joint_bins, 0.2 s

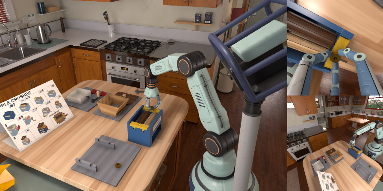R joints 46 23 95 4 58 61, 356 -362 1070, 0 -1 -100, -33 -94 1, 26, tips 0 -20 147, 19 6 146, -19 12 146. Torso joints 307. Base. Camera 194 823 1845, 15 -85 -50, -99 -17 -1

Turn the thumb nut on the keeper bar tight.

128 128 128 128 128 128 79 128 120 128 134 134 128 122 131 128 128 128 128 128
